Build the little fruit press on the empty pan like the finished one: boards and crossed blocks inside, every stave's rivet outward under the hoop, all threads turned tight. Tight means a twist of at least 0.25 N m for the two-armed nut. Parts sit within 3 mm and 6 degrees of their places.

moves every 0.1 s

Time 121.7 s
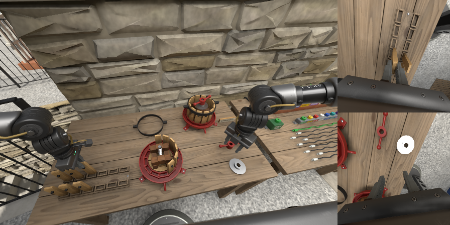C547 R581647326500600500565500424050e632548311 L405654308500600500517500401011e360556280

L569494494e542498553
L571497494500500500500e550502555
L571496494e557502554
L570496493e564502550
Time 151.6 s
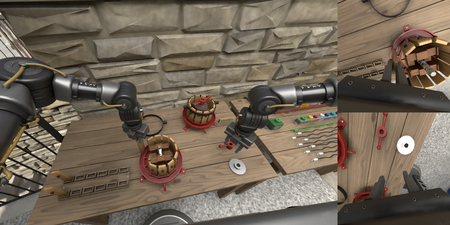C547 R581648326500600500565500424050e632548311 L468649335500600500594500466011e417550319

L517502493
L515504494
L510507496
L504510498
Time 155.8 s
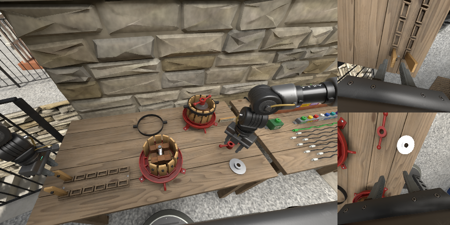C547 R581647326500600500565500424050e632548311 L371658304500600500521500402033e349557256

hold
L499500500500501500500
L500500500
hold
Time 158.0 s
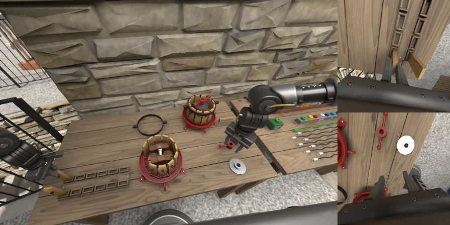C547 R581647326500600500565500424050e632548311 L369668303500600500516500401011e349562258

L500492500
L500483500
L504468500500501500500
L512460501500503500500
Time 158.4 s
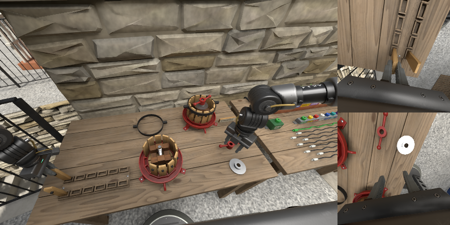C547 R581647326500600500565500424050e632548311 L370660303500600500515500401011e349559256

Re500501500 L532467502500509500500e503484508
L551483503500515500500
L563493504500518500500
L566496504499519500500
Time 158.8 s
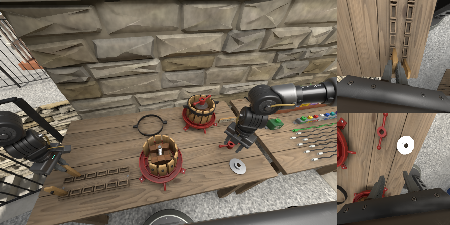C547 R581647326500600500565500424050e632548311 L390653304500600500495500400011e351555264

L565497503499519500500
L565497503500519500500e531498553
L566497503500519499500e536497554
L566496503500519499500e544497555
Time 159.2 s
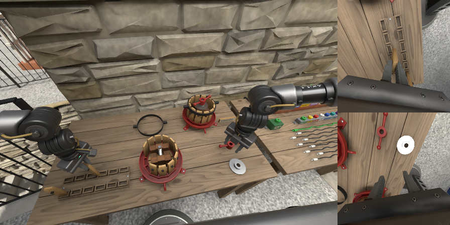C547 R581647326500600500565500424050e632548311 L413652305499600500473500404011e364555285

L566496504500519500500
L564497504500519500500
L564496504500519499500
L563497503499518500500
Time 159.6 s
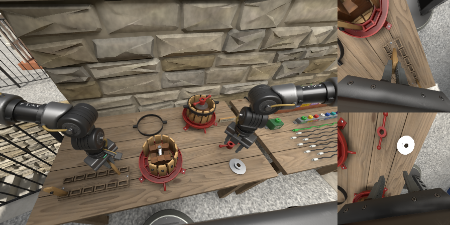C547 R581647326500600500565500424050e632548311 L442650306500600500445500416011e385554305

L563496502500518500500e563499536
L561496503500518500500e564496530
L554497503500516499500e555498521
L543498502500512499500e542498514
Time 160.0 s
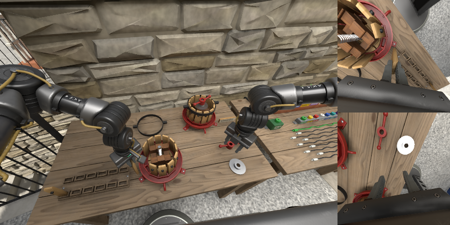C547 R581648326499600500565500424050e632548311 L465649307499600500428499431011e409554317

L529499501500508499500e528500508
L518498501500505500500
L508499501500503500500
hold
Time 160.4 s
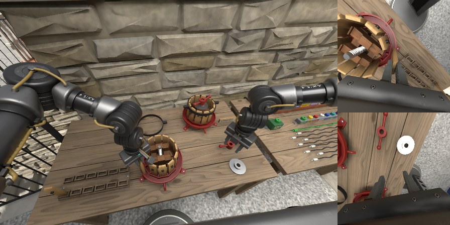C547 R581647326500600500565500424050e632548311 L472649308500600500423500436011e419554320

hold
hold
L506501506
L513502512
L515503513500499500500
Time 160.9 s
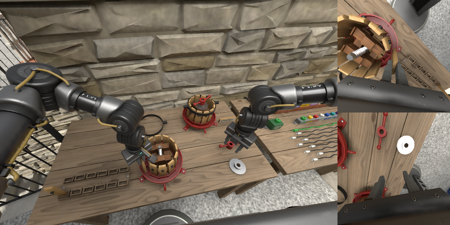C547 R581647326500600500565500424050e632548311 L474649309500600500423500436011e421554320

L511505509
L505508504
L501511501
L499514499
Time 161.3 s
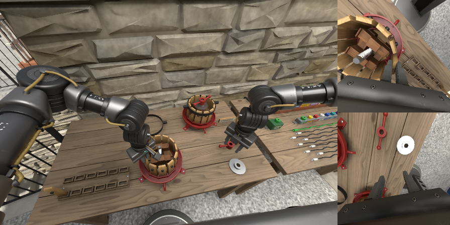C547 R581648326499600500565500424050e632548311 L477652312500600500424500436011e423557321

L499515500
L500514500
L500513500
L500508500
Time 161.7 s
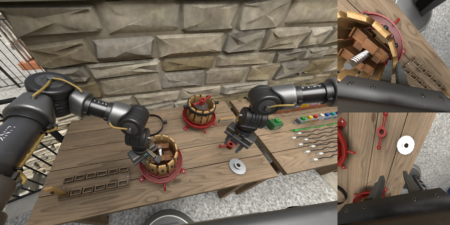C547 R581648326499600500565500424050e632548311 L477658312500600500424500436011e424561321

hold
hold
L500501499500500500513
hold
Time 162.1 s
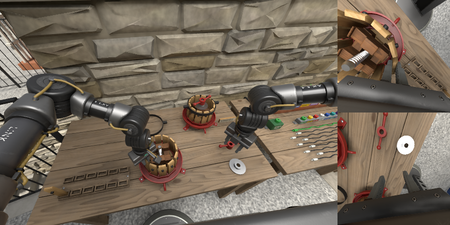C547 R581648326500600500565500424050e632548311 L477659312500600500424500435011e424562321

hold
hold
L500498500
L500491500
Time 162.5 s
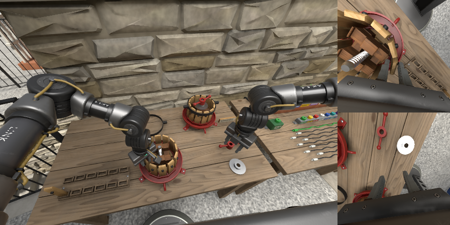C547 R581648326500600500565500424050e632548311 L477658312500600500424500436024e424562321

L499483500500500500509
L492473498500498500500
L482469496500495500500
L463480490500489500500
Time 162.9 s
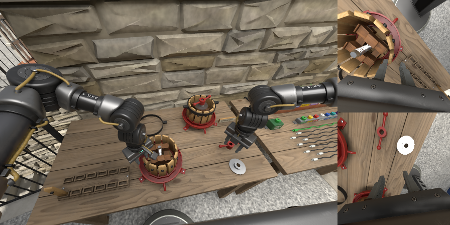C547 R581648326499600500565500424050e632548311 L472648311500600500427500432033e419555320

L446497486500485500500
L436506483500482500500e437504478
L433508483500481500500e436504472
L435508483500481500500e436503466
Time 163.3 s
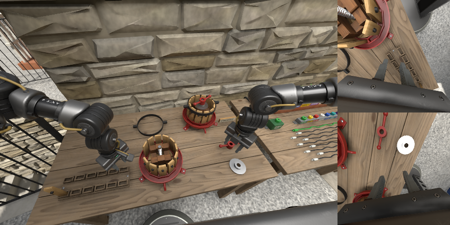C547 R581647326500600500565500424050e632548311 L451649306500600500443500418033e397554312

L437507483500481500500e436504460
L437507482499481500500e437505453
L435507482500482500500e439502445
L435508482500482500500e443504439
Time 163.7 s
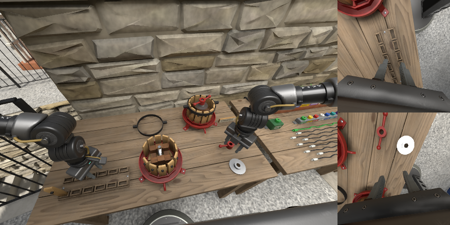C547 R581648326499600500565500424050e632548311 L425653299500600500466500406033e371556293

L436507483500482500500e449502435
L435507483500481501500
L435507483500481501500
L436507483500481501500
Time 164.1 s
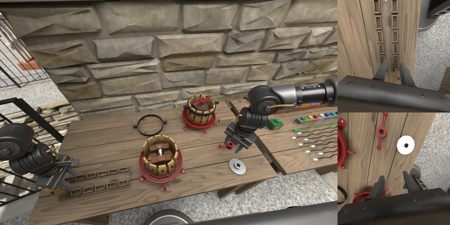C547 R581648326499600500565500424050e632548311 L396656292500600500495500400033e352558266

L439507484500482500500
L447506486500485500500
L456505488500487500500
L469503492500491501500
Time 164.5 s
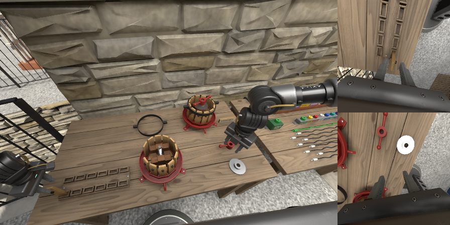C547 R581648326500600500565500424050e632548311 L376658286501600500515500401033e346559244

L481502495500494501500
L491501498
hold
hold
hold
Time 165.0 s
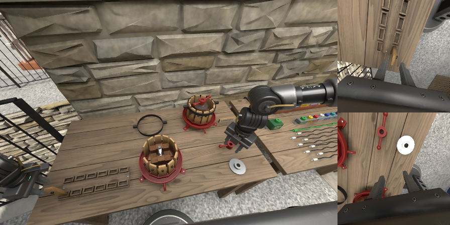C547 R581648326500600500565500424050e632548311 L372659285500600500518500402033e345559240

L500505500
L500511501500501500500
L501519501
L501522501500501500500
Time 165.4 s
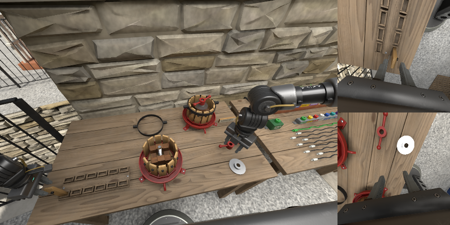C547 R581648326500600500565500424050e632548311 L372664286500600500518500402033e345560242

L500519500500501500500
L500513500
L500506500
hold
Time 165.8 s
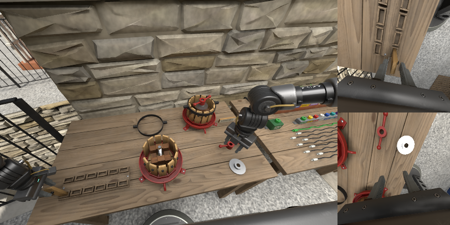C547 R581648326500600500565500424050e632548311 L372669286500600500517500401033e346562244

hold
L500500500500500500467
hold
hold
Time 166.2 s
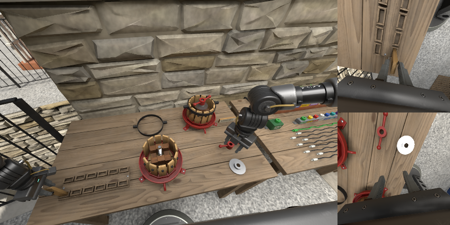C547 R581648326500600500565500424050e632548311 L372669286500600500517500401018e346562244

hold
hold
hold
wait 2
L500491500
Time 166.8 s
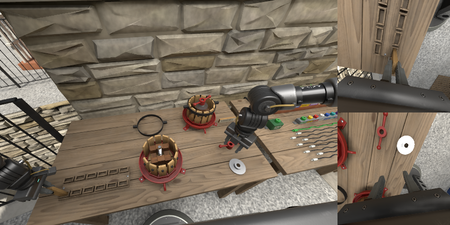C547 R581648326500600500565500424050e632548311 L372669285500600500517500401011e346562244

L502480501500501500500
L508466503500504500500
L518459507500508500500
L537468515500517500500
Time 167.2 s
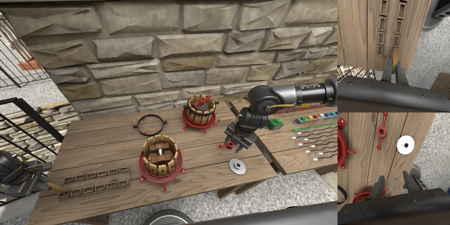C547 R581648326500600500565500424050e632548311 L375657287500600501512501401011e345559242

L555483522499526500500e512491556
L565494526499532500500e521493573
L567496527499533500500
L566497526500532500500
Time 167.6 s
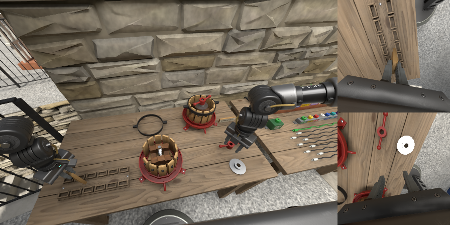C547 R581647326500600499565500424050e632548311 L402652297499600500467499406011e353556267

L566496525500531500500
L566496524500531499500e549497567
L566496525500531499500
L567496526500532499500
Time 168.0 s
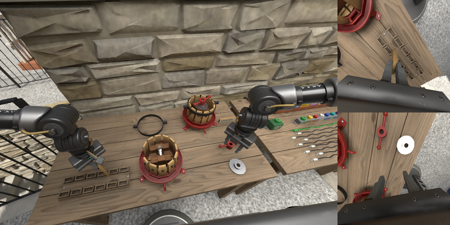C547 R581648326500600500565500424050e632548311 L428651307500600500430500428011e372556295

L566496526500532500500
L565496526500532500500
L562496523500530500500e560496535
L554496520500525499500e552493526
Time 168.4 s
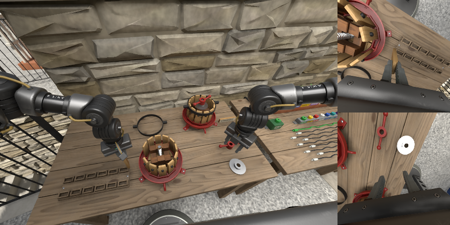C547 R581647326500600500565500424050e632548311 L451649316499600499408499460011e397555312

L544496517501521499500e545491518
L531497512501515499500e533487512
L519500507500509500500e523491507
L508498504500504500500e511494503
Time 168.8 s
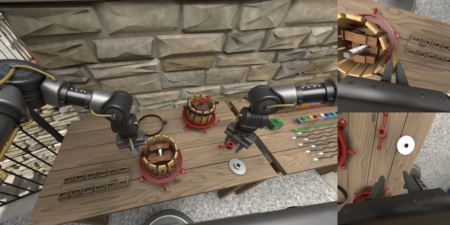C547 R581647326499600500565500424050e632547311 L466648321500600500402500482011e412550318

L502501501e503499501
hold
L499501499
hold
hold
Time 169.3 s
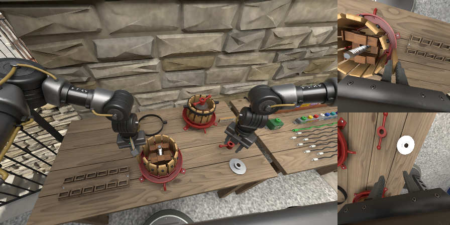C547 R581647326500600500565500424050e632548311 L466648321500600500402500483011e413550318

L509500502
L517501503
L519503503
L514506502
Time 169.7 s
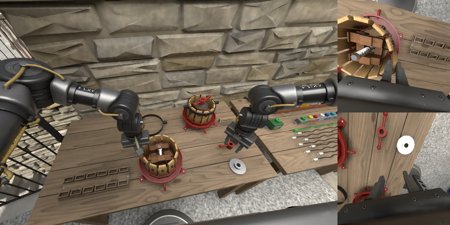C547 R581647326500600500565500424050e632548311 L471649322500600500402500483011e418551319

L507509501
L502512501
L499514500
L499514500
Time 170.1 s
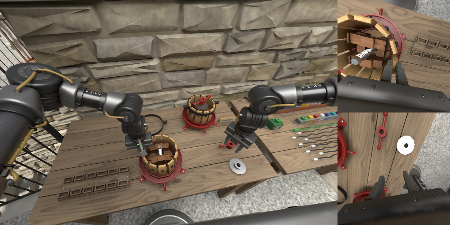C547 R581647326500600500565500424050e632548311 L473653323500600500402500483011e420555320

L500514500
L500513500
L500508500
L500503500
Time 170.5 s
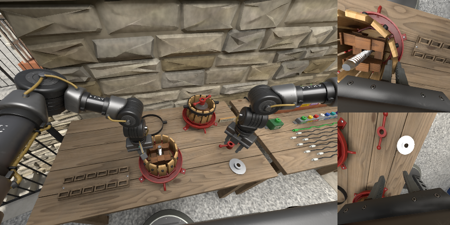C547 R581647326499600500565500424050e632548311 L472658323500600500402500483011e420558320

hold
hold
hold
L500500500500500500513
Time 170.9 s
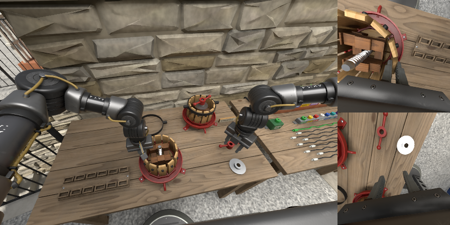C547 R581647326500600500565500424050e632548311 L472658323500600500402500483011e420559320

hold
hold
hold
R498500501500502500488 L500495500
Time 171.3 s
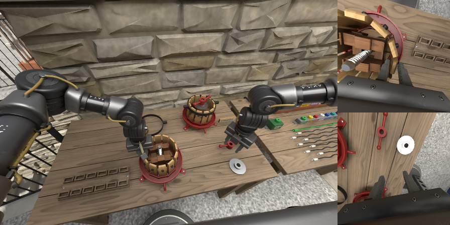C547 R581647326500600500564500424050e632548311 L472658323500600500402500483024e420559320

R496500502500506500500 L500488500
R491501504500512499500 L500478501500497500514
R485501506500519499500 L498469502500491500500
R479501509500527500500 L496472504500480500500
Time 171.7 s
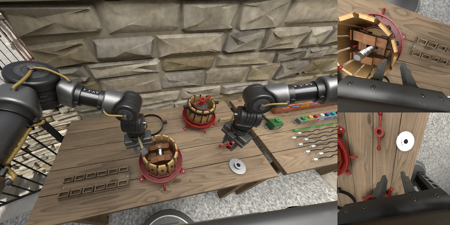C547 R577648328500600500548500412038e628548314 L472649323500600500403500475038e419553320

R476501511500532500500 L493486507500466500500
R474502512500535500500 L491497509500456500500
R473502512500535500500 L491502509500453500500
R473502512500536500500e475502516 L491502510500453500500
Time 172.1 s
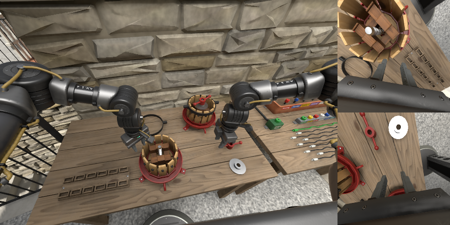C547 R567648333500600499503499400038e620550321 L469647326500600500434500425038e415552319

R473502512501536500500e475502515 L491502509500452500500
R474502512501536500500e473502514 L491502509500452500500e493497499
R474502512500536500500 L491501509500453500500e495492499
R473501512500536500500 L491499510501453500500e495495498
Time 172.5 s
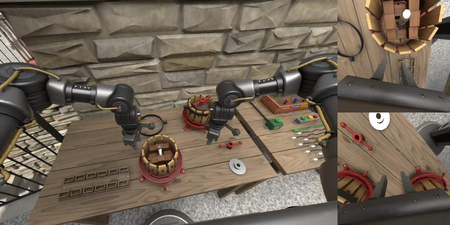C547 R556650338500600500454500411038e610552327 L465648330500600500493500400038e413553318

R473502512500536500500 L491501509500452500500e491504498
R474502511500536500500 L491505509500453500500
R473501512500537500500 L491507510500452500500
R473503512500536500500 L491513509500452500500e495512499
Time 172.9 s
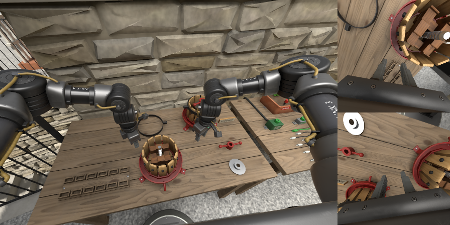C547 R545651342500600499417500444038e600554331 L462651334500600499556499417038e410557317

R473502512501536500500 L491516509501453500500e498507500
R474502512501536500500 L492519509501453500500e499511500
R474501512500536500500 L492521510500452500500
R474502512500536500500 L491523509500452500500
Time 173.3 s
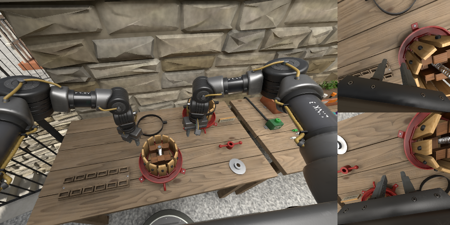C547 R536651347500600500401500484038e590557334 L459657337500600500592500461038e408561317

R472502512500536500500 L490523510500452500500
R473502512500536500500e472502505 L490523509500453500500
R473502512500536500500e469497505 L491523510500453500500
R474501512500536500500e470497504 L492522509501453501500
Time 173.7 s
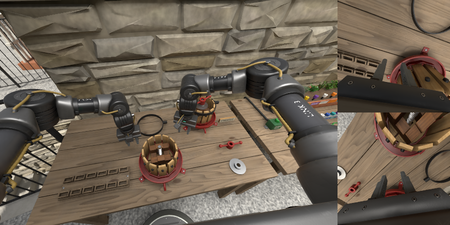C547 R524652352500600499408500539038e579558336 L455667342500600499594500533038e407571315

R473501512500535500500e469498503 L492521509501453501500
R474503511500536500500e470502502 L492521509500453500500
R473502512501536500500e471504500 L491521510500452500500
R474502512501535500500e473508499 L490522510501452500500
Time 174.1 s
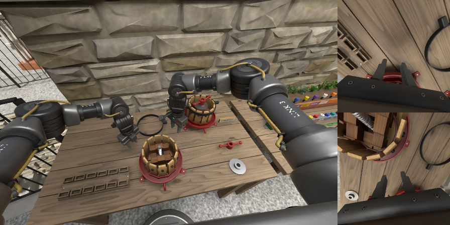C547 R513653357500600500438500578038e566559336 L451676346500600499554501584038e407579314

R475501511500533500500e470501499 L491522509501453500500
R478502509500530500500 L491521509500454500500
R482500508500525500500 L493518508500458500500
R487502506500518500500 L494515506500466500500
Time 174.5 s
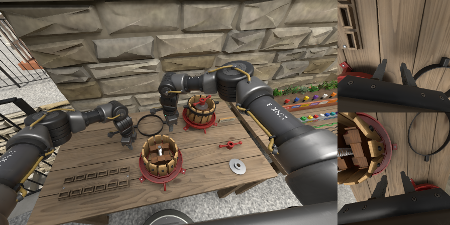C547 R505653361500600499472500596038e556560336 L448684349500600499497501600038e409588311

R492500505500511500500 L496510505501477500500
R496500502500506500500 L498505503501487500500
R498500500 L500502501
hold
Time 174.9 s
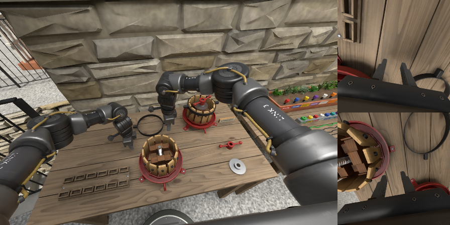C547 R503653361500600499480500598038e553561335 L447686350500600500480500598038e409591310

hold
hold
B503500500
B513500500
B527500500
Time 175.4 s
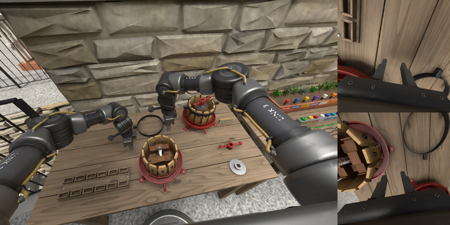C547 R503653362500600500480500598038e553562337 L447685351500600501480499598038e409591312

L499502503499500500500 B539500500
B549500500
B554500500
B555500500
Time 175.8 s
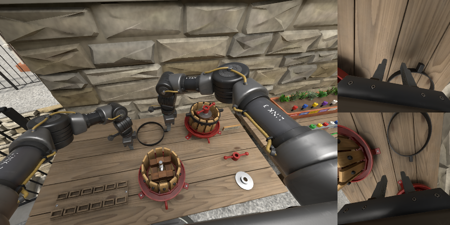C547 R504654361500600499480500598038e553561334 L447686350500600500480500598038e409591310

B551500500
B544500500
B534500500
B520500500
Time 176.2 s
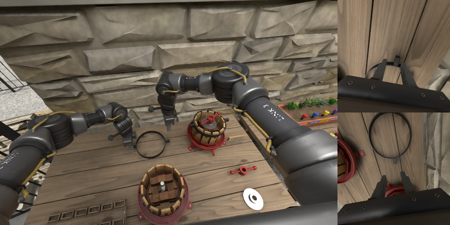C547 R504654361500600499480501598038e553561334 L447686349500600499480501598038e410591309

hold
hold
hold
hold
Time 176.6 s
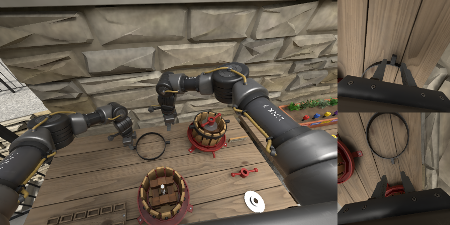C547 R503653362500600500480500598038e553562336 L447685350500600500480500598038e409591311

hold
hold
hold
hold
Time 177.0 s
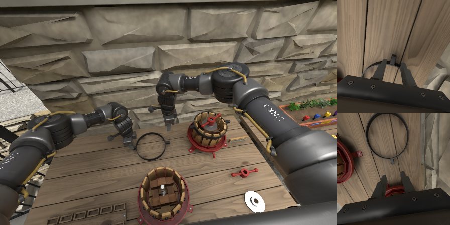C547 R504654361500600499480501598038e553561334 L447686350500600500480500598038e410591310

hold
hold
hold
R500507501 L500504500
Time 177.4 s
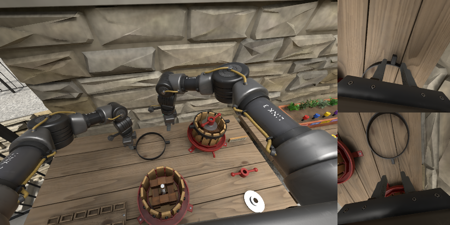C547 R503653362500600500480500598038e553561335 L447686350500600500480500598038e409591311

R500515500 L500507499
R500529499
R500542499
R500552499 L500500500
